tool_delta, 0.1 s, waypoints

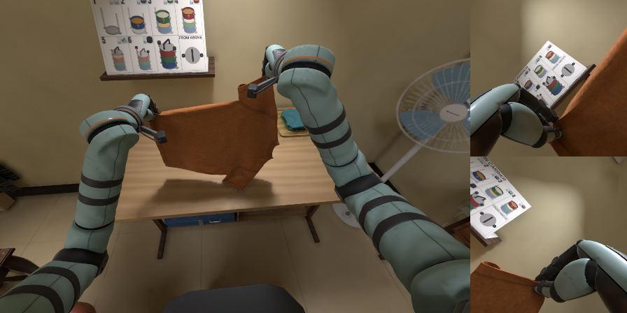R 84 189 473, -5 76 65, -6 -65 76, 0, tips 14 32 105, 18 41 105, 4 40 106. L -235 293 445, -5 78 63, 7 63 -78, 0, tips 12 -32 104, 19 -43 106, 2 -42 106. Base. Head -5 42. Camera 1415, 1 73 68, 100 -1 0

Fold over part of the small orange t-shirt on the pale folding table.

R500504524498500500500t500513496i499494498m500495497 L500496524501500500500t503479491i497516493m502508496 B500500500 E501497
